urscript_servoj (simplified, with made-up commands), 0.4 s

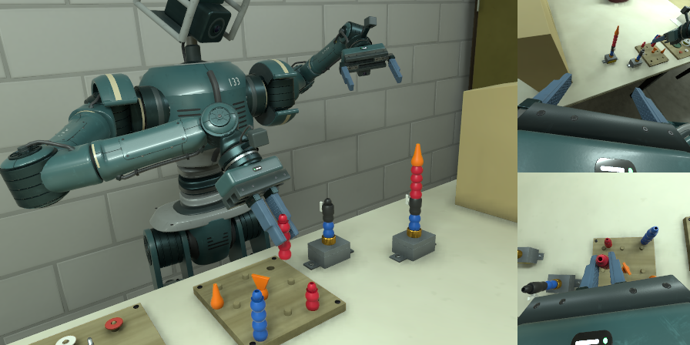R joints 78 35 -76 112 -131 80 61, 536 -79 1113, 63 15 -76, 25 -97 1, 18. L joints 91 136 -56 135 -45 62 -28, 264 383 1291, 75 -35 -56, -47 -88 -8, 110. Torso joints 494. Base. Camera 1020 -380 1388, -84 46 -29, 50 86 -7
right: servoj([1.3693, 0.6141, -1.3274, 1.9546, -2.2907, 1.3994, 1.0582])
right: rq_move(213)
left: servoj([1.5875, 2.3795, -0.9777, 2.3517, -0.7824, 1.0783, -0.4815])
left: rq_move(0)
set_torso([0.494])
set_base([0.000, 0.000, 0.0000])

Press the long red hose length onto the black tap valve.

right: servoj([1.4549, 0.4300, -1.3115, 2.0230, -2.2328, 1.5440, 1.1569])
right: rq_move(255)
left: servoj([1.5870, 2.3786, -0.9744, 2.3504, -0.7812, 1.0801, -0.4800])
set_base([0.000, 0.000, -0.0001])
